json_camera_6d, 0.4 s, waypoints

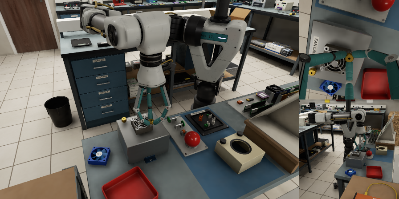R 5 69 613, 1 83 56, 14 55 -82, 12, tips 0 -12 199, 11 7 199, -11 7 199. Camera 531, 0 -83 -56
{"arm": {"position": [0.005, 0.069, 0.613], "rotation": [0.991, -0.084, 0.108, 0.136, 0.554, -0.821], "gripper": 0.012, "thumb": [0.000, -0.012, 0.199], "index": [0.011, 0.007, 0.199], "middle": [-0.011, 0.007, 0.199]}}

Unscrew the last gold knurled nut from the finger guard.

{"arm": {"position": [0.006, 0.064, 0.610], "rotation": [0.990, -0.086, 0.111, 0.140, 0.555, -0.820], "gripper": 0.000, "thumb": [0.000, 0.001, 0.194], "index": [-0.007, -0.005, 0.192], "middle": [0.006, -0.003, 0.191]}}
